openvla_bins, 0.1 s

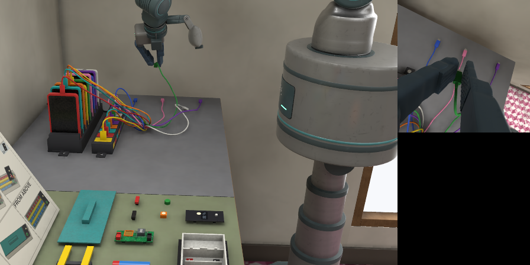R -132 -226 1422, -4 53 85, 99 -9 10, 10. Base. Camera 539, 4 -91 -40

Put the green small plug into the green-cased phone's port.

115 123 115 109 129 126 0 128 128 128
